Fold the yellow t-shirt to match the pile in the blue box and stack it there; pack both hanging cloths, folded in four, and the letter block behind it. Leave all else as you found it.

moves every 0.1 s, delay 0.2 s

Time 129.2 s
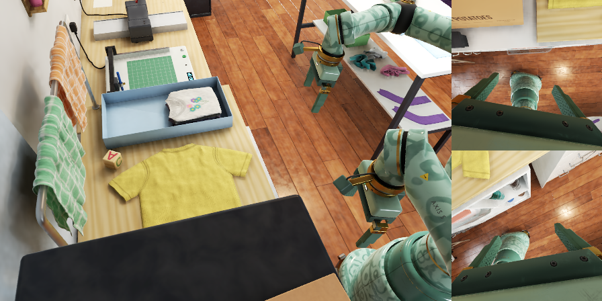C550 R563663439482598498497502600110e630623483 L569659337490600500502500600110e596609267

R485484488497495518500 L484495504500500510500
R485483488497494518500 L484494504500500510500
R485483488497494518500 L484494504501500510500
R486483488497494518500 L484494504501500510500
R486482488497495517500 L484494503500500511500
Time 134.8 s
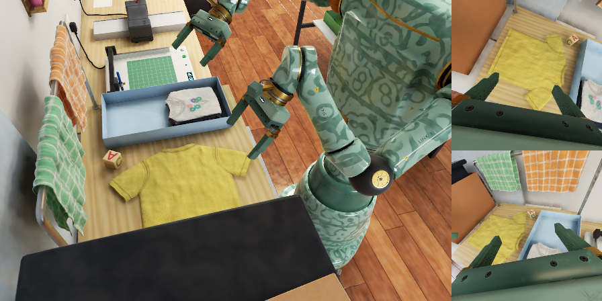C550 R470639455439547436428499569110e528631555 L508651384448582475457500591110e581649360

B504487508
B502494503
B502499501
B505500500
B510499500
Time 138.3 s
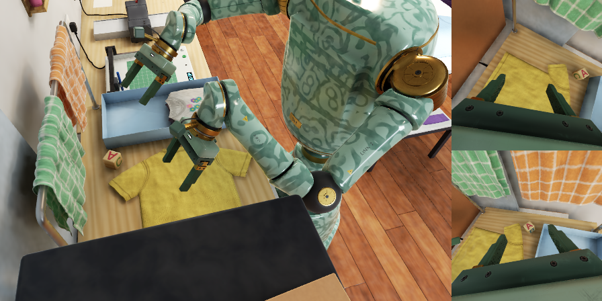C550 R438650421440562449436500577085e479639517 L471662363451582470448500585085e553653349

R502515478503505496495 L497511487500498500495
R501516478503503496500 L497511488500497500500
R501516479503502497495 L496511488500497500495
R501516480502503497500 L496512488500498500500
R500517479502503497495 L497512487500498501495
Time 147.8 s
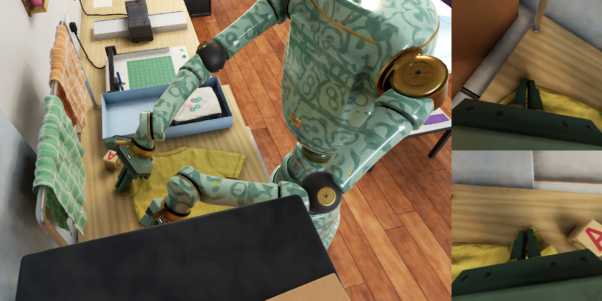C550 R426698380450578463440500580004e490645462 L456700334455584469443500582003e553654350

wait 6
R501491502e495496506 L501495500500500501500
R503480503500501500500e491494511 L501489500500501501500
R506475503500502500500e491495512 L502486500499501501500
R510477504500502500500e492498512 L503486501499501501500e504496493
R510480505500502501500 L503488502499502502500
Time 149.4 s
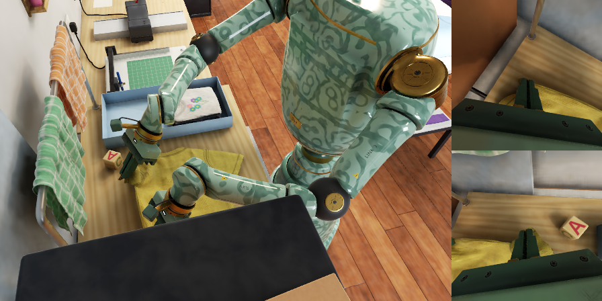C550 R433684382447577464444500583004e485644471 L458691335450581469447500584003e557653345

R525492509500505501500 L511494504498503503500
R525495509500505501500 L512496504498503503500
R524499508499505501500e502507506 L512499504498503503500
R524503508499505501500e502508505 L511501504499503503500
R524505508500504501500 L511502503499503503500
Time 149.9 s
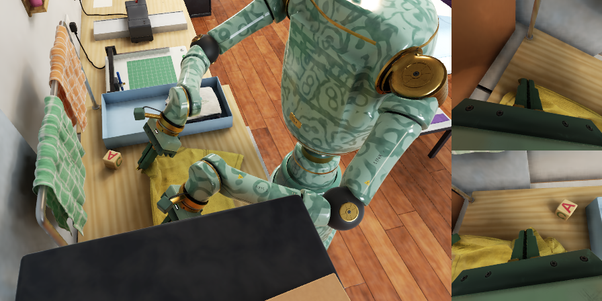C550 R447679387442575468452500588004e485649476 L464688337443576469452500588003e566657340

R523507508500504501500 L511503504499503502500
R521508508500505501500 L510503503498503502500
R519509507500505501500 L510504503498503503500
R516510506500504501500 L509505503
R514511505500504501500 L507506503500502501500
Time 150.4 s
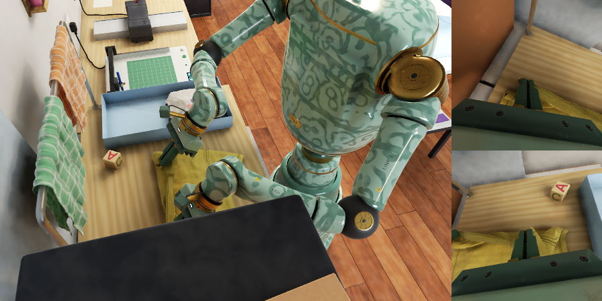C550 R459682392438573472460500592004e488656478 L470690339438572470457500590003e574660337

R512513504500503501500 L506506502499502501500
R511514504500503500500 L507507502499502502500
R509515504500503500500 L506507502
R507515503500503501500e505505500 L505507502500501501500
R503509502 L502505501499501501500
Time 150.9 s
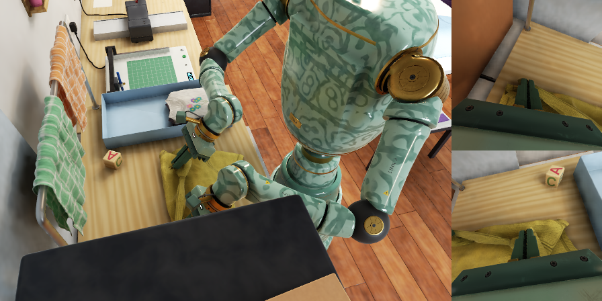C550 R466689394435572476466500594004e492661478 L474693340434570472460500592003e579662336

hold
L500500500500500500500
hold
hold
R497491499500501501500 L500498500
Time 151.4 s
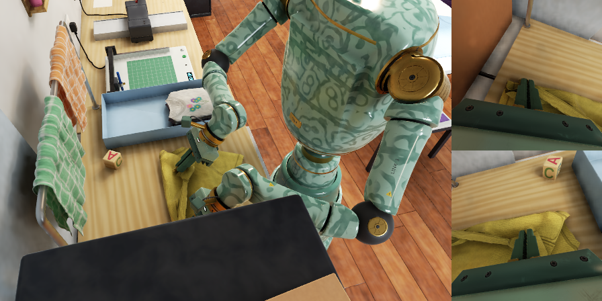C550 R467693394434572477467500594004e493662478 L474695341434569472461500592003e580662336

R494483498499501502500 L500497500500500501500
R492481497499500502500 L500496500
R492482497499500502500 L500496500499500501500
R491483497499500502500 L500497500499500501500
R491485497500500502500 L500498500499500501500
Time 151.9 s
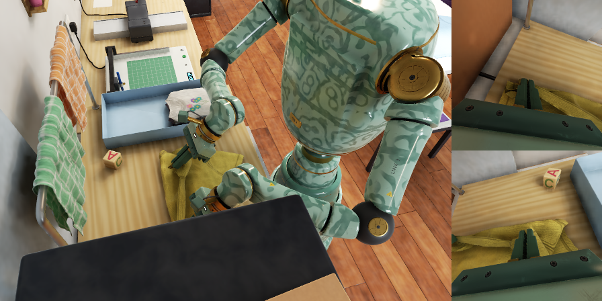C550 R464685393432569477468500595004e492659477 L474693341433568472461500592003e580662336

R490488497500500503500 L499497500499500501500
R490490497499500503500 L499497500500500501500
R489492497499500503500e494492499 L499498500500500502500
R489493497499500503500e494491499
R489494497499500503500 L500499499499500501500
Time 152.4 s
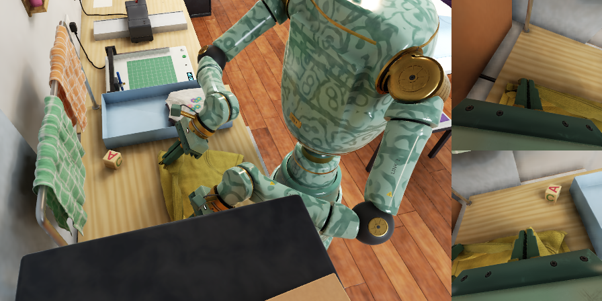C550 R458679391429566476468500595004e489656475 L474692341431567471461500592003e581662336

R488494497499500503500 L499498499499500501500
R488495496499500503500
R487496496499500504500 L499498500500500501500
R487497496498500504500 L499499500499500501500
R487498497499500503500 L499499500499500501500
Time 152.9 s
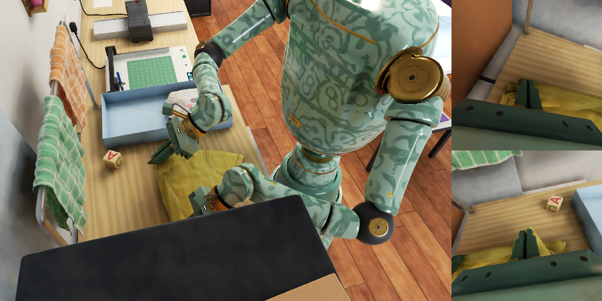C550 R451677389425561474467500595004e488652474 L473692340430565471461500592003e581663336

R492498498499500502500
hold
hold
R501500501
hold
hold
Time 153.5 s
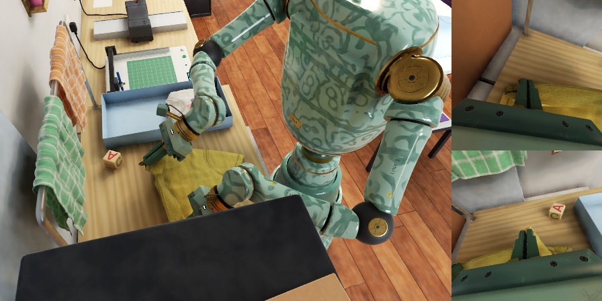C550 R448676388423558473467500595004e487651474 L473692340429564470461500592003e581663336

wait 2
R502503501
R503507501 L501501500
R503509501
R503509502 L501501500
R504509502 L501501500
R504509502e501501500 L501501500
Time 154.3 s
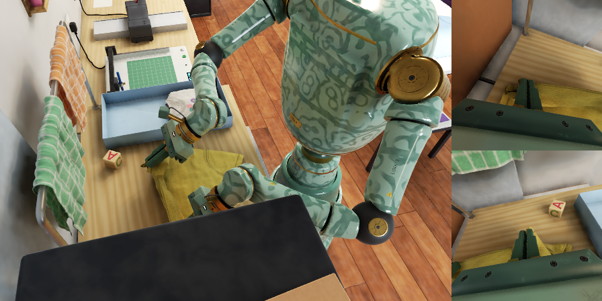C550 R449679388423558473467500595004e488653475 L473692340429564470461500592003e581663336

R504509502 L501501500
R504508502 L501501500
R504509502 L501502501500500501500
R504509502501501499500 L501501500
R505509502 L501501500499500501500
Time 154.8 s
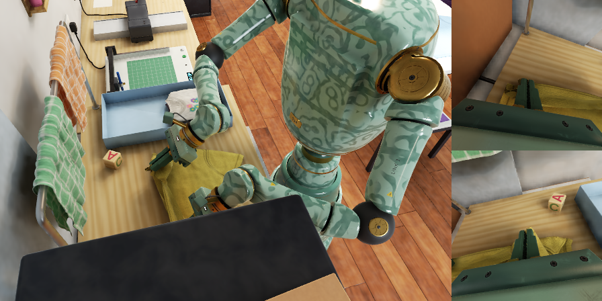C550 R451684389423558473467500595004e489655476 L473693340429564470461500592003e581663337

R505509501500500499500 L501501500499500501500
R505509502500500499500 L501502500
R505508503501500498500 L501502500500500501500
R506509502 L501503500500500502500
R505508502 L501503500
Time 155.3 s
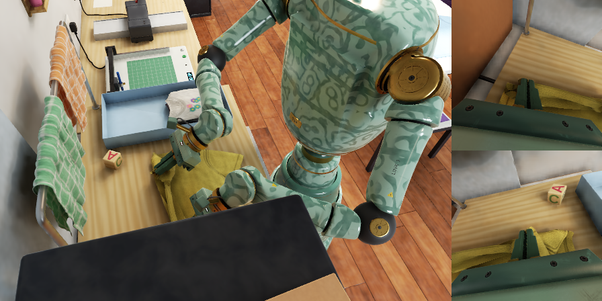C550 R453690390424560474468500595004e490657476 L473694340428563470461500592003e582664337

R503505502 L501501500
hold
hold
hold
hold
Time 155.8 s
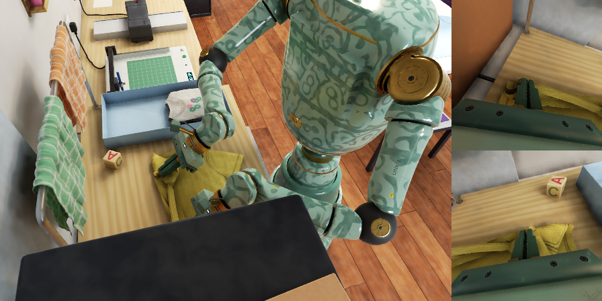C550 R455693390425561474468500595004e491659477 L474695340427562470461499592003e583665337

hold
R501499500
hold
hold
R500499501
hold
R500499500500500500510 L501500500499500500510
R500500500500500500506 L501500500499500500507
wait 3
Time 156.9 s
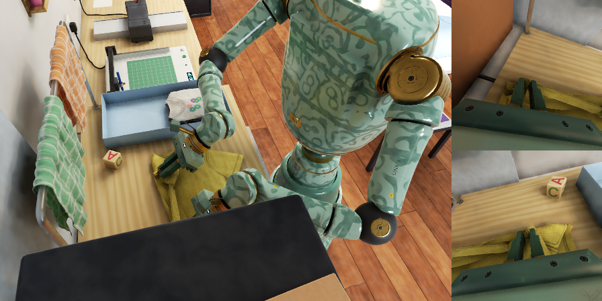C550 R455692390425561474468500595009e491659477 L474695340427561469461500592013e583665337

R501499500 L500499501500501500497
hold
L500499500500500500500
R500499501500500500511 L501500500500500500510
hold
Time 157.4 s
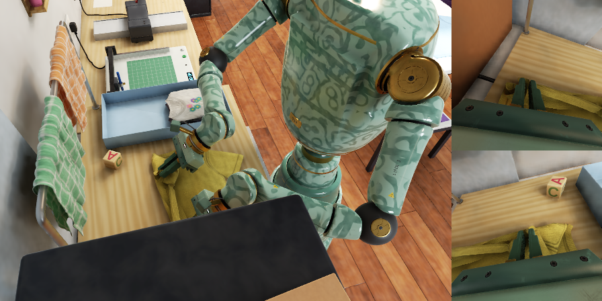C550 R455692390425561474468500595009e491659477 L474695340427561470462500592010e583664337

hold
R501500500 L500499500
hold
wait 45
R500499500500500500510 L500499500500500500510
hold
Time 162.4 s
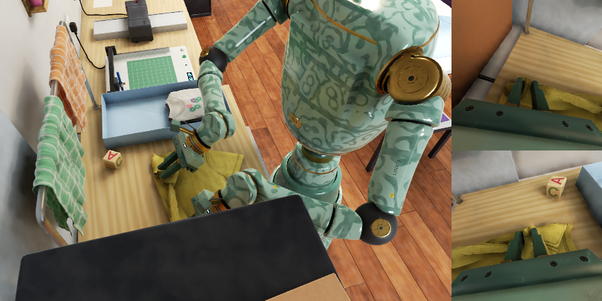C550 R455692390425561474468500595020e491659477 L474695340427562470462500592020e583664337

hold
L501500501
hold
hold
hold
hold
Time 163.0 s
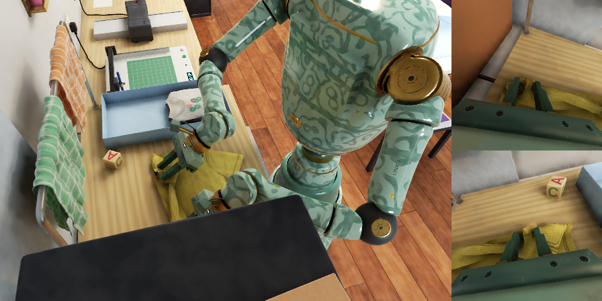C550 R455692390425561474468500595030e491659477 L474695340427562470462500592030e583664337

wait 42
R501499500500500499503 L500499500500500500503
R502497501500500497503e497496500 L501497501501499498500
R503494501501500496500 L503494502502500496503
R505491502502500495500 L505490503502500495500
R507487503502500495504 L507487504502500494500
R508484503502500495500 L508483504502500494500e495490493
R509483503502500494505 L508482505502500495505
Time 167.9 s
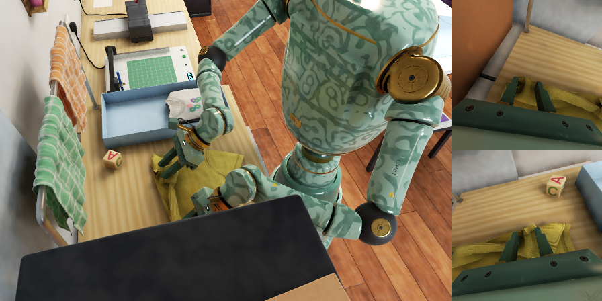C550 R456689391429567476468500595033e490657476 L475692341431567471461500592035e582662336

R510483503502500494500 L508483505502500495500
R510484504502500494500 L508484505502500494500
R510485505503500492500 L508485505503500493500
R510487506504500490500e499495494 L508487506504500491500
R510489507504501489500e499494495 L508488506504500490500
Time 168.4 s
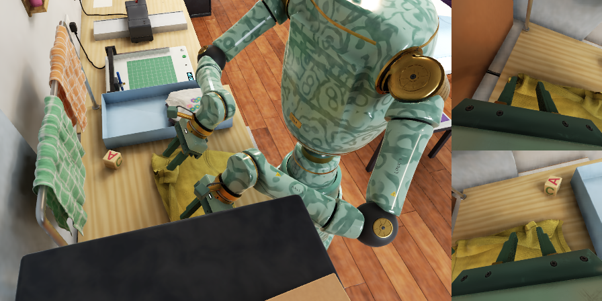C550 R462681393438575478467501594040e490656475 L480683344439575474461500592040e579658333

R511489509504501489500 L508489506504500491500
R512489510504500488500 L509489506504500491500
R512489511504500488500 L509489506503500490500
R512490513504500488500e490486502 L509490506503500490500
R513490514505500488500e483477507 L509490507504500490500
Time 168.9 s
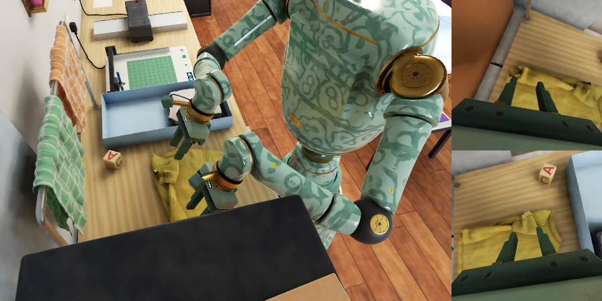C550 R467675397453587484467500595040e490654473 L484677347451585480461500592040e574653332

R514489515505500488500e481471509 L510489507504500491500
R513490515504501489500e483471511 L509490507504500491500
R508494510503501493500e490481508 L506494504
R503498504501500497500
hold
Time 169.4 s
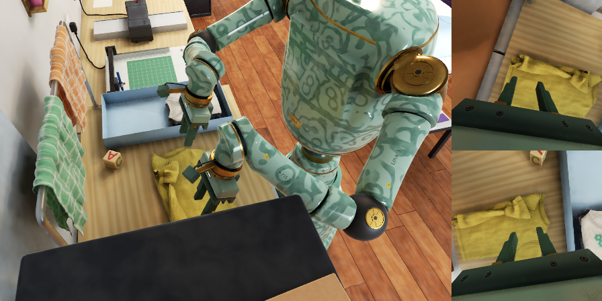C550 R474669404474596491468500595040e481641477 L488672350467594487461500592040e569645331

hold
hold
hold
R496501498500494499500 L497500502501493499500
R492502495501487499500 L493501503502487498500
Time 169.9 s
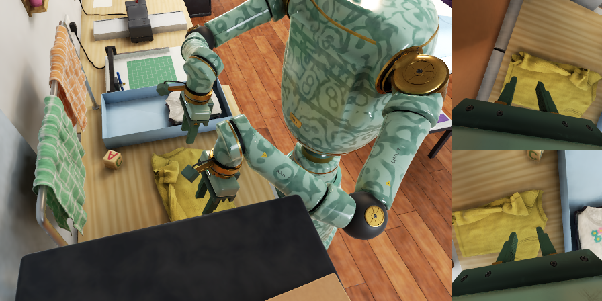C550 R474669405475596491468500595040e481641477 L489672350468594487461500592040e569645331

R490503494501484500500 L491501504502485497500
R490503494500484500503 L491501503502485497503
R491502493500485499500 L492502502502485498500
R492503493501485499500e507510493 L493502502502485498500
R492503494501484500500 L493503501502485498500
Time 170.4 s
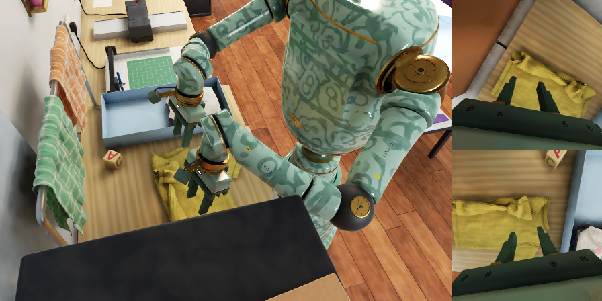C550 R469671402480597486443500582043e484646475 L484673352477596483438499579043e561641334

R492504494500484500500 L493503500502485498500
R492504494500485500500 L493503501502485498500
R492504494500485500500 L494503500502485498500
R493504494500484500500 L494503499503485498500
R493504494500484500500 L494503499502485499500
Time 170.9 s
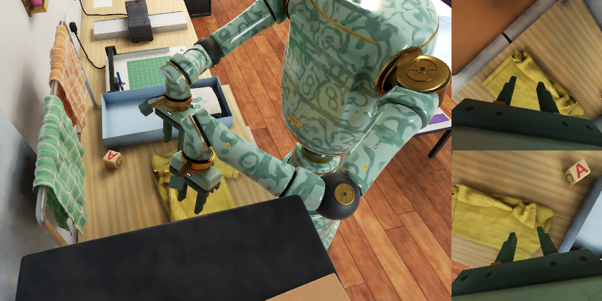C550 R465673398486598483422500562043e487649472 L480675352486597481418500557043e554638339

R493504495500485500500 L494504499501486500500
R493505494499486500500 L494504498501487501500
R493505494499486501500 L494504497501486501500
R493506494499485501500 L494505496500486502500e495503507
R493506494499485501500 L494506495500487502500
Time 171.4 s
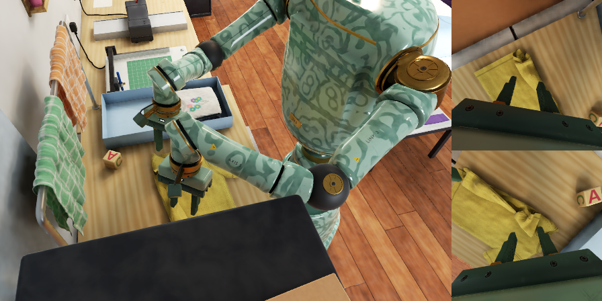C550 R461676395492598480407500537043e488649469 L477677351492598481406499533043e550636342

R493506494499486500500 L495507495500487501500
R493507494498486500500 L495507494500486502500
R494508494498485501500 L495507494500486502500
R494508494499485501500 L496508493500487502500
R494507494499486501500 L496508493500487502500
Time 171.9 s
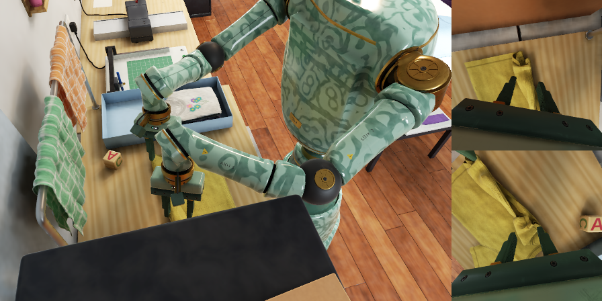C550 R457680391498597476400501510043e489648466 L474681347495598479400496507043e547637346

R494508495499486501500 L496509492500486501500
R494509495499485501500 L496509491500486501500
R494509495498485501500 L496509491500487502500
R495508495498487501500 L497509491500488502500
R497504497499492500500 L499505494500492501500
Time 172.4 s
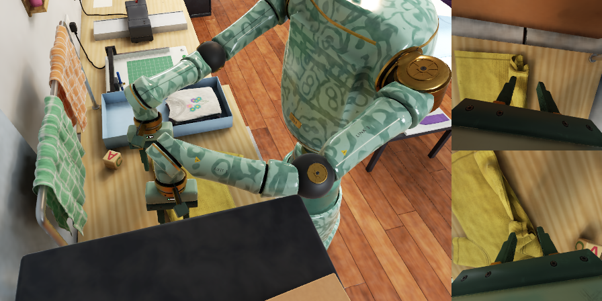C550 R453685388505597475402500481043e490645462 L471687343498598478402494481043e545637349

R499501499500497500500 L500501498
hold
hold
hold
hold
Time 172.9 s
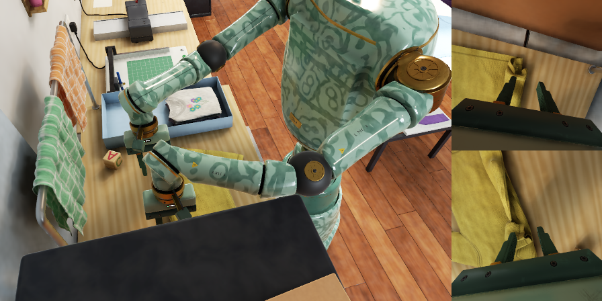C550 R452687387507596475403500474043e490643460 L471688341499598478404493474043e544637350

R501504502 L501505499
R502509503 L502510498
R503511503 L503512497
R503510503 L503511497
R502509503 L503510498
R502508503 L503509498
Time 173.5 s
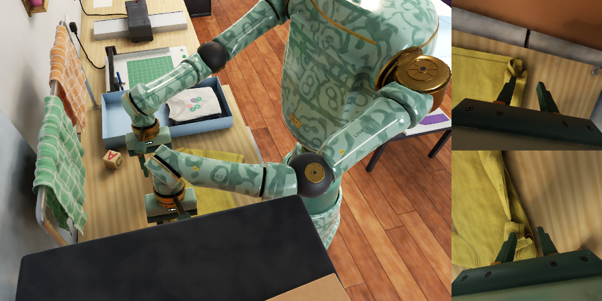C550 R453691388507596475403500474043e491646461 L472693340499598478404493474043e545639350

R502507503 L503508498
R501506502 L502506499
R501504501 L501504499
R501502501 L501503500
L501501500
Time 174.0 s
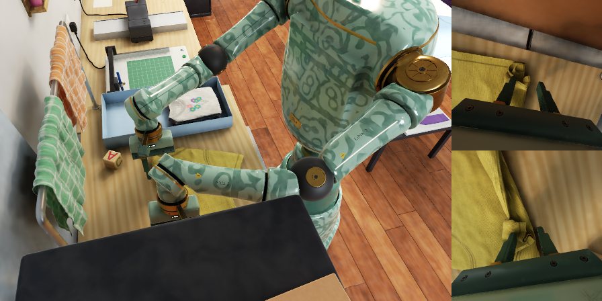C550 R454694389506596475403500474043e491648463 L473697339499598478404493474043e546641350

hold
R501499500500500500494 L501499500500500500492
hold
hold
R500500501500500500493 L500499500500500500493
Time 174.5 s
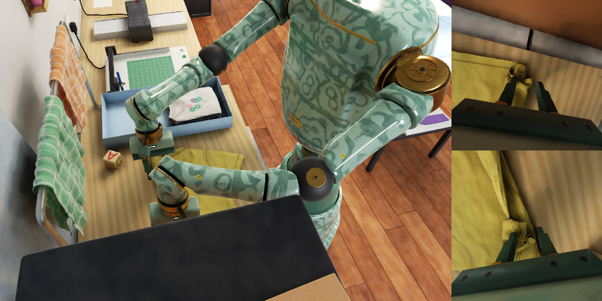C550 R454695389507596475403500474037e491649463 L473698339499598478404493474035e546642349

hold
hold
R501499500500500500492 L500500500500500501490
L500500500500500501490
L501500500500500500503
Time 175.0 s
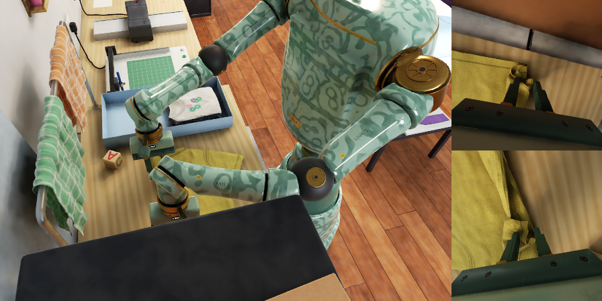C550 R454695390507596475403500474022e491649463 L473698339499598478404493474018e546642349

hold
hold
R500500500500500500490 L500499501500500500490
R500500500500500500490 L500499501500500500490
R500499500500500500503
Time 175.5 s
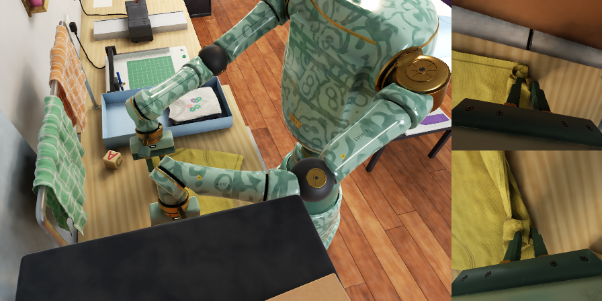C550 R454695390507597475403500474012e491649463 L473698339499598478404493474020e546642349

L501499500500500500503
hold
hold
R501500501500500500493 L500500500500500500493
hold
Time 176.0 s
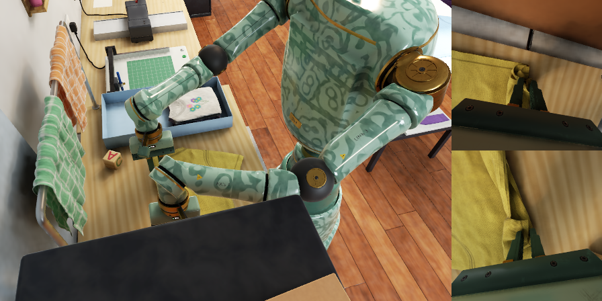C550 R454695389507597475403500474015e491648463 L473698339499598478404493474014e546642349

hold
R500499500500500500503 L501499500500500500504
R500499500500500500495 L501499500500500500495
hold
hold
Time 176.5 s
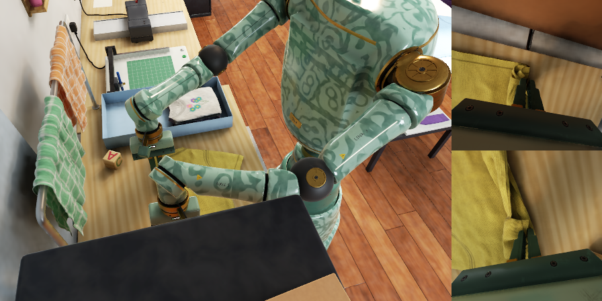C550 R454695390507597475403500474007e491648463 L473698339499598478404493474008e546641349

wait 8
L501499501
hold
hold
hold
R499492499500500502500 L499495500500500501500
R496485498500500503500 L497491499499500502500
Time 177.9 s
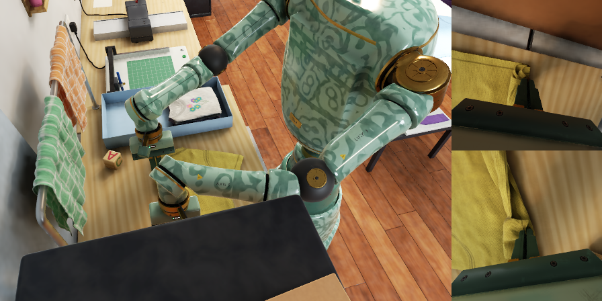C550 R454695390507597475403500474003e491648463 L473697339499598478404493474003e546642349

R495482498500500504500 L497489498499500502500
R495483498500500504500 L497490499500500502500
R494484498501500504500 L496490499500500503500
R494485497501500503500 L496491499499500503500
R494485496500500503500 L496492498499500502500
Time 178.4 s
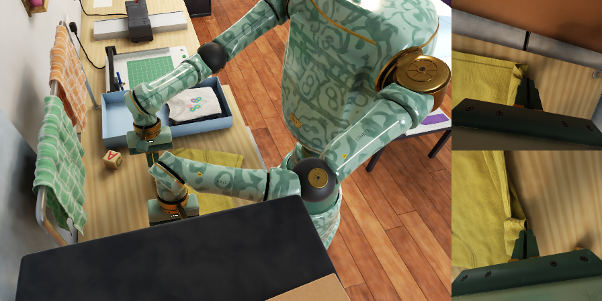C550 R452688389501597475404495474003e490646462 L472693338496597478404490475003e546640348

R494486497500500504500 L496492498499500502500
R493487498500501505500 L495492499500500503500
R492488497500501505500 L495493499500500504500
R492488496500500505500 L495494498500500504500
R492488496501500505500 L495494498500500504500
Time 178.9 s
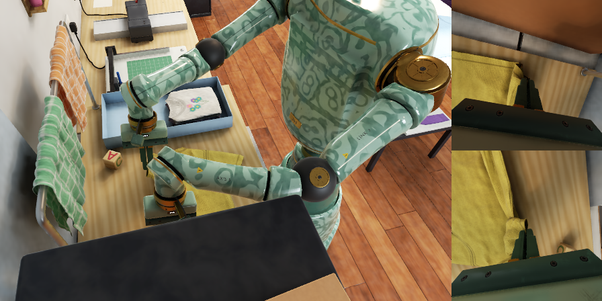C550 R447680387493597475404487475003e489640460 L469689337490597476405484475003e546639347

R492489497501501505500 L495494498500500503500
R492490496500500505500 L495495498501501503500
R492491496500500505500 L494495499501501504500
R492491496500501505500 L495495498500500504500
R495494498 L497497499
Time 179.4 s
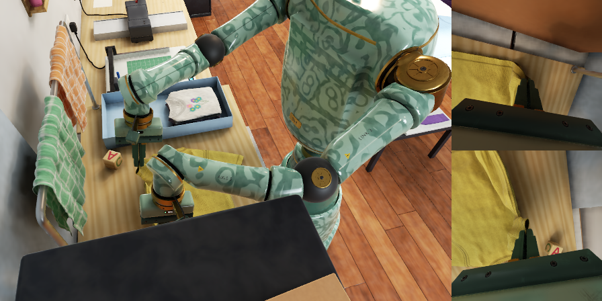C550 R443675384485596476406479475003e489636457 L466686336484596477406478475003e547638346

R499498500500500501500
hold
hold
hold
hold
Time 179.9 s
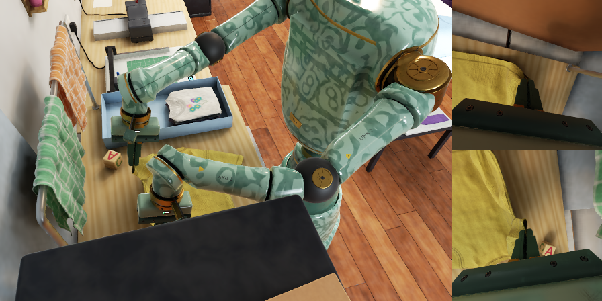C550 R441673384481595477406475476003e489634457 L464685336482596477406476475003e547638346

hold
R501500500
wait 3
R505498502500500503500 L502498501500500503500
R511496503499500505500 L505497501499500506500
R514496505499500506500 L507498502499500506500
R515497505499500506500 L507498502499500506500
R515499505500500506500 L507499502499500506500
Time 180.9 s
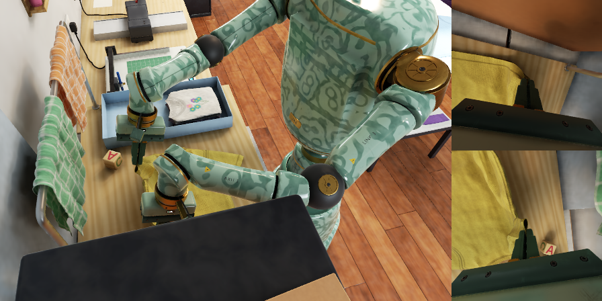C550 R444672384476594476408470476003e489638459 L465685336476594476408471475003e550639344

R515499505500500505500 L507499502500501506500
R517500505499501505500 L508500502500501506500
R518503506499501506500 L508501502499500506500
R519507507499500506500 L508503502499500506500
R519509507499500506500 L509504502499501506500
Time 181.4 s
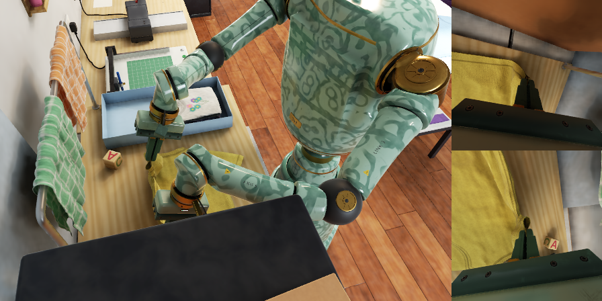C550 R452672387465590475411460477003e489647466 L469685337466591475411460477003e558643338

R518510506500500506500 L509505503499500506500
R518511506500500506500 L509505503499500506500
R516512506500501505500 L508505502500501506500
R514513506500501504500 L507506502500501505500
R513514505500501505500 L507506502500501505500
